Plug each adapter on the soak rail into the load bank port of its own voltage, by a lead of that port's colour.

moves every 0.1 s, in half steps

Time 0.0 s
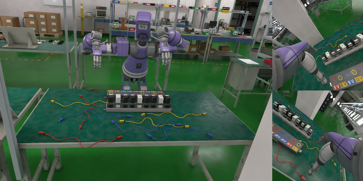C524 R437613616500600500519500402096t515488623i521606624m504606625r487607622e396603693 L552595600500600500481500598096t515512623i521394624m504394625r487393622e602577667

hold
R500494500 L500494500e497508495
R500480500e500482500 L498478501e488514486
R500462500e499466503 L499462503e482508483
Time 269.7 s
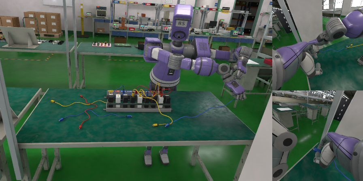C524 R671630536534593517545500411001t518535605i519557607m507546563r490543555e570584567 L667607567455589500502501600009t517470606i518436608m507456574r490460566e708590659

R505498508
R505498508500498500500
R505496508500498500500
R505496508500498500500
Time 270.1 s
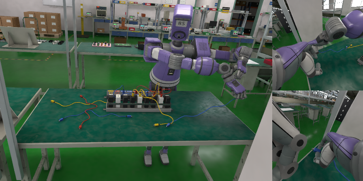C524 R673629538533593518547500412001t518535605i519557607m507546563r490543555e571583568 L667607567455589500502501600009t517470606i518436608m507456574r490460566e708590659

R505496508500496500500
R505496508
R508496509500498500500
R508496509500498500500
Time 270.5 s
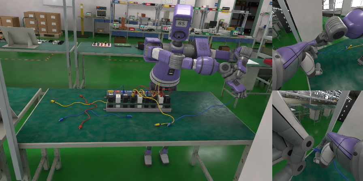C524 R674628540533593519549500413001t518535605i519557607m507546563r490543555e572583568 L667607567455589500502501600009t517470606i518436608m507456574r490460566e708590659

R507496510500496500500
R505496508
R505496508500498500500
R507496507500498500500
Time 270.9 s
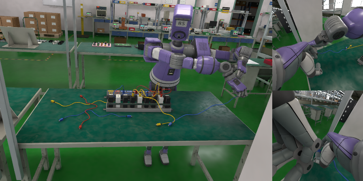C524 R675627542532593519551500414001t518535605i519557607m507546563r490543555e573583569 L667607567455589500502501600009t517470606i518436608m507456574r490460566e708590659

R508496509500496500500
R505496508
R505496508500498500500
R505496508500498500500
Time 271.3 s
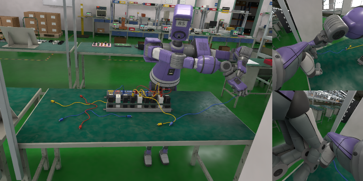C524 R677627543532593520553500415001t518535605i519557607m507546563r490543555e574583569 L667607567455589500502501600009t517470606i518436608m507456574r490460566e708590659

R507498510500496500500
R507498510
R507496507500498500500
R507496507500498500500
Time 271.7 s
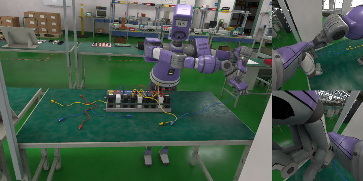C524 R678626545531593521554500416001t518535605i519557607m507546563r490543555e575582570 L667607567455589500502501600009t517470606i518436608m507456574r490460566e708590659

R505496508500498500500
R505496508500496500500
R505496508
R507496510500498500500
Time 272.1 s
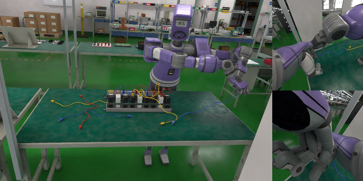C524 R680625547531593521556500417001t518535605i519557607m507546563r490543555e576582570 L667607567455589500502501600009t517470606i518436608m507456574r490460566e708590659

R508496509500498500500
R508496509500496500500e508492504
R505496508
R505496508500498500500
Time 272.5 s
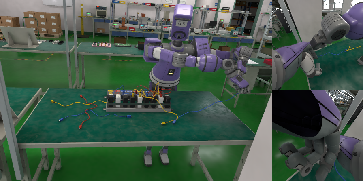C524 R681624549531593522558500418001t518535605i519557607m507546563r490543555e577581571 L667607567455589500502501600009t517470606i518436608m507456574r490460566e708590659

R505498508500498500500
R507496510500496500500t501514492
R508496512t501516491i503485491
R499502498500502500500t502518489i504483489 L500500500i500499500
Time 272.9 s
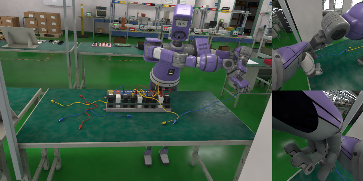C524 R682624551531592523560500420001t518536605i519557607m507546563r490543555e578581571 L667606567455589500502501600009t517470606i518437608m507456574r490460566e708590659

hold
Rt502518489
hold
hold
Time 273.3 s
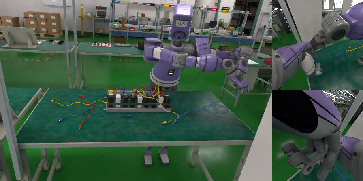C524 R682624550531592523559501419000t517536605i519557607m507546563r490543555e577581571 L667607567455589500502501600009t517470606i518436608m507456574r490460566e708590659

R500500500498500501500
hold
L509500506
L524500518
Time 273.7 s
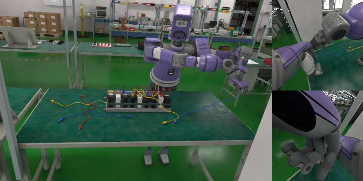C524 R682624550531592523559500419000t517536605i519557607m507546563r490543555e577581571 L668607568455589500502501600009t517470606i518436608m507456574r490460566e708591660

L539500534
L552500550
L561500563
L565500570
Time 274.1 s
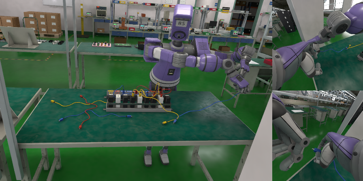C524 R682624550531593522559500419000t517536605i519557607m507546563r490543555e577581571 L678607578455589500502501600010t517470606i518436608m507456574r490460566e705599668

L566500574
L560500573e478532539
L552502564e482520531
L541500552e487514523
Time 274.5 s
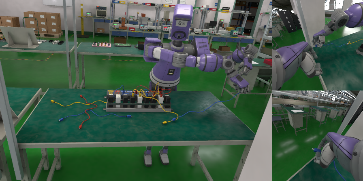C524 R682624550531593522559500419000t517536605i519557607m507546563r490543555e577581571 L691607593455589500502501600010t517470606i518436608m507456574r490460566e700607676

L531500537
L520500523
L509500511
hold
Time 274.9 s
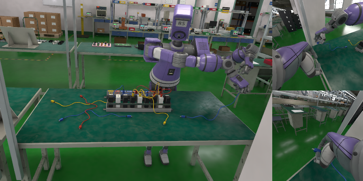C524 R682624550531593522559500419000t517536605i519557607m507546563r490543555e577581571 L696607599455589500502501600010t517470606i518436608m507456574r490460566e699608678

L500500500
hold
hold
R493490500499500503500
R482478495496500505500
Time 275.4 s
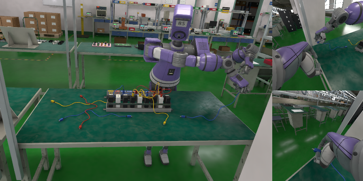C524 R681623550529593522559501419000t517536605i519557607m507546563r490543555e577581571 L696607599455589500502501600010t517470606i518436608m507456574r490460566e699608678

R463470488494498509500
R444466484490498514500
R432468480486498519500
R424472478484496523500e456456484
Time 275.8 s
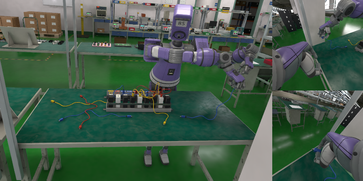C524 R667616546519597514560500420000t517536605i519557607m507546563r490543555e570574567 L696607599455589500502501600010t517470606i518436608m507456574r490460566e699608678

R420476476482496527500e453454487
R422480477482496527500e457458493
R426484479482494527500
R430488481480494528500
